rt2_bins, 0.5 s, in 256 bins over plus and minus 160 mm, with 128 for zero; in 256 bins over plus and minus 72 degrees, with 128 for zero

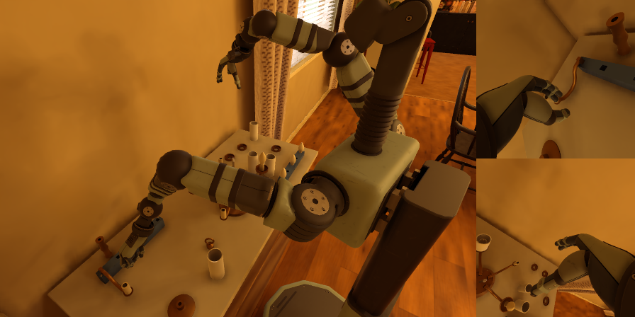R 555 -12 1331, 0 0 -100, 100 0 0, 81, tips 13 -11 103, 20 89 104, 5 90 105, -9 34 55. L 486 495 895, -1 0 -100, 5 -100 0, 25, tips 13 -21 104, 20 -58 105, 6 -58 106, -8 -34 56. Base. Camera -89 561 1642, 58 -55 -60, -70 -72 -2

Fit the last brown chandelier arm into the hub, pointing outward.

0 128 128 128 128 128 128 0 128 128 128 128 128 128 128 128 128 128 128 128 130 181 103 128 128 146 176 128 128 128 128 128 128 128 128 128 128 128 128 128 128 128
